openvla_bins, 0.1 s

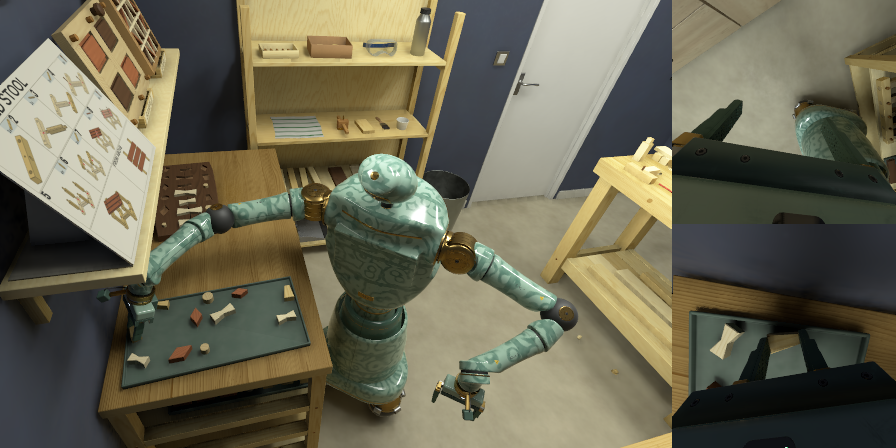R -566 298 1088, -35 83 43, -60 -55 58, 41. L 362 564 1193, -8 76 64, -90 -33 28, 110. Base. Camera 1869, 8 -76 -64

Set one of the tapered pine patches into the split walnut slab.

129 117 123 128 128 128 72 128 128 128 128 128 128 255 128 128 128
